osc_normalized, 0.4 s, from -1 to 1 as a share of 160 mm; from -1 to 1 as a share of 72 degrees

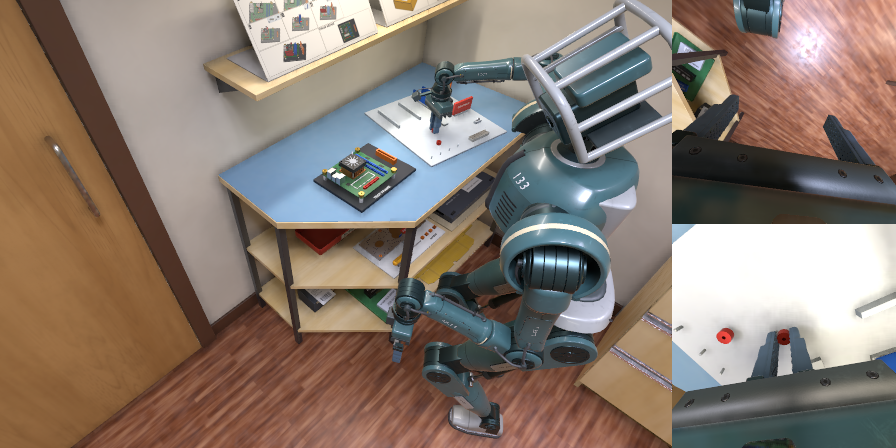R 345 -531 826, 0 1 -100, 59 -80 0, 16. L 290 229 670, 0 0 -100, 0 100 0, 110. Base. Camera 274 792 1697, 22 -65 -73, -95 -31 -2

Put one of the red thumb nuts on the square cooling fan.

[0.031, 0.045, 0.167, 0.000, 0.000, 0.028, 0.84, 0.000, 0.000, 0.000, 0.000, 0.000, 0.000, -1.00, 0.000, 0.000, 0.000]
